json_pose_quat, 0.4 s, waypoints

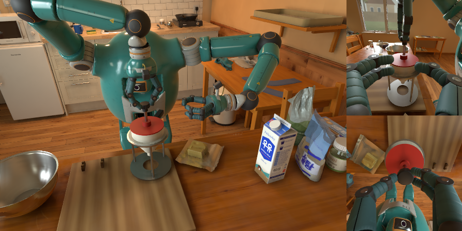R 421 -16 285, 0 0 -100, 12 -99 0, 24, tips 0 -20 146, 12 20 146, -12 22 147. L 423 110 250, -2 -100 1, -100 2 -2, 34, tips 0 27 130, 12 -25 131, -12 -25 131. Base. Camera 1076 -58 609, -85 17 -50, 21 98 -3
{"right": {"position": [0.421, -0.016, 0.285], "rotation": [0.000, 0.998, 0.059, 0.001], "gripper": 0.024, "thumb": [0.000, -0.020, 0.146], "index": [0.012, 0.020, 0.146], "middle": [-0.012, 0.022, 0.147]}, "left": {"position": [0.423, 0.110, 0.250], "rotation": [0.504, 0.488, -0.507, 0.500], "gripper": 0.034, "thumb": [0.000, 0.027, 0.130], "index": [0.012, -0.025, 0.131], "middle": [-0.012, -0.025, 0.131]}, "base": [0.000, 0.000, 0.000]}

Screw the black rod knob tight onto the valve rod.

{"right": {"position": [0.421, -0.016, 0.284], "rotation": [-0.001, 0.884, 0.468, 0.001], "gripper": 0.032, "thumb": [0.000, -0.023, 0.146], "index": [0.012, 0.023, 0.146], "middle": [-0.012, 0.025, 0.147]}, "left": {"gripper": 0.035, "thumb": [0.000, 0.026, 0.130]}}
